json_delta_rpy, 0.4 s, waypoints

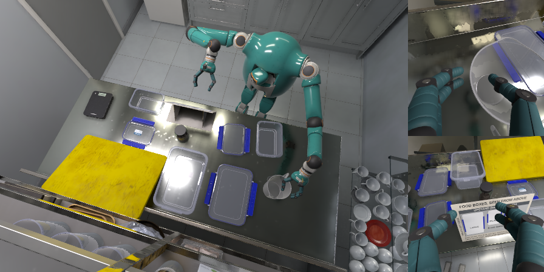R 460 -265 1190, 76 12 -64, 18 -98 3, 70, tips 0 -44 146, 12 43 147, -12 43 147. L 711 467 1000, 71 -5 -70, -8 -100 -1, 44, tips 0 31 145, 12 -30 146, -12 -30 146. Base. Camera 1045 156 2246, -28 -22 -93, -53 85 -4

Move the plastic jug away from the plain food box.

{"right": {"position": {"x": 0.1, "y": -0.1, "z": -0.2}, "grip": 0.56, "thumb": {"thumb_x": 0.0, "thumb_y": -0.5, "thumb_z": 0.0}, "index": {"index_x": 0.0, "index_y": 0.3, "index_z": 0.0}, "middle": {"middle_x": 0.0, "middle_y": 0.3, "middle_z": 0.0}}, "left": {"position": {"x": -0.4, "y": -0.9, "z": -6.0}, "grip": 0.33, "thumb": {"thumb_x": 0.0, "thumb_y": -2.5, "thumb_z": 0.0}, "index": {"index_x": 0.0, "index_y": 2.5, "index_z": 0.0}, "middle": {"middle_x": 0.0, "middle_y": 2.5, "middle_z": 0.0}}, "base": {"forward": -0.1, "left": -0.2, "turn_left": 0.0}}
